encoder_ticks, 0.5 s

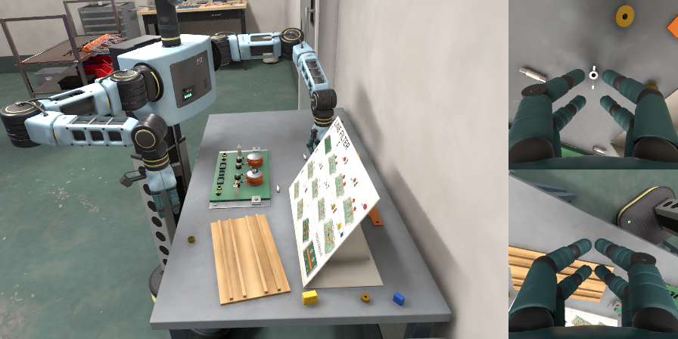R joints 87 108 -90 134 -92 87 62, 300 -400 150, 0 0 -100, -81 59 0, 3, tips 19 -9 131, 19 9 131, -19 9 131, -19 -10 131. L joints 95 34 -118 86 -84 66 21, 513 176 48, -1 1 -100, 88 -48 -1, 18, tips 18 17 131, 19 -17 131, -19 -17 131, -19 17 131. Torso joints 748. Base. Camera 882 -922 713, -44 73 -53, 87 48 -6
3035,3275,1021,3568,1007,3037,2754,3,19,-9,131,19,9,131,-19,9,131,-19,-10,131,3127,2437,709,3027,1096,2797,2288,18,18,17,131,19,-17,131,-19,-17,131,-19,17,131,748,0,0,2048

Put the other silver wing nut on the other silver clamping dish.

3034,3276,1019,3568,1005,3035,2754,3,19,-10,131,19,10,131,-19,9,131,-19,-9,131,3095,2417,689,2999,1085,2756,2251,18,18,17,131,19,-17,131,-19,-17,131,-19,17,131,748,0,0,2048
